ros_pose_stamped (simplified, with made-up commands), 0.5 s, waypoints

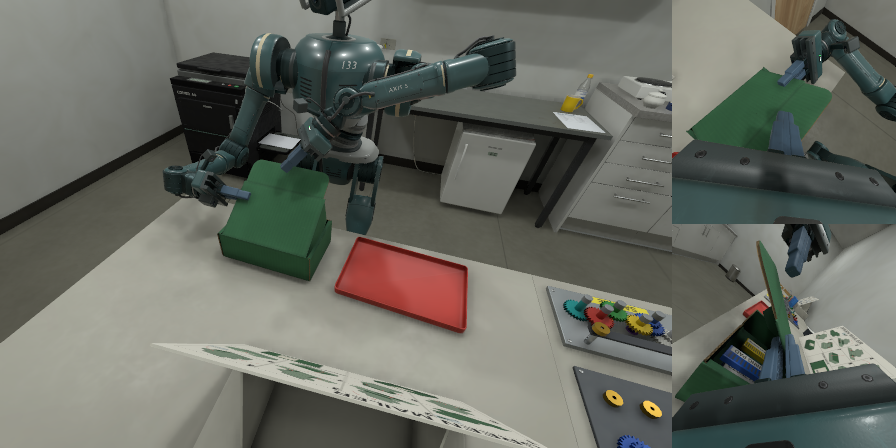R 479 -92 935, 1 100 0, 55 0 84, 6. L 426 -1 1015, 34 -60 -72, -87 -49 0, 0. Base. Camera 1040 290 1387, -75 -19 -63, -29 95 6
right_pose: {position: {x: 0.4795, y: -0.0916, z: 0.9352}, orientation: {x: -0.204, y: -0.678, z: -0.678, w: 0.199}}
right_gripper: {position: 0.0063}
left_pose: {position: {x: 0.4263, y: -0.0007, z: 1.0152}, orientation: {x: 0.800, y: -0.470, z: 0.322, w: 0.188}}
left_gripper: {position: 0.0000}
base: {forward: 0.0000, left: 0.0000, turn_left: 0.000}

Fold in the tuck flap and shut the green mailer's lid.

right_pose: {position: {x: 0.4798, y: -0.0915, z: 0.9351}, orientation: {x: -0.203, y: -0.676, z: -0.680, w: 0.199}}
right_gripper: {position: 0.0000}
left_pose: {position: {x: 0.4004, y: -0.0209, z: 0.9626}, orientation: {x: 0.816, y: -0.383, z: 0.395, w: 0.179}}
left_gripper: {position: 0.0003}
base: {forward: 0.0001, left: -0.0002, turn_left: 0.000}
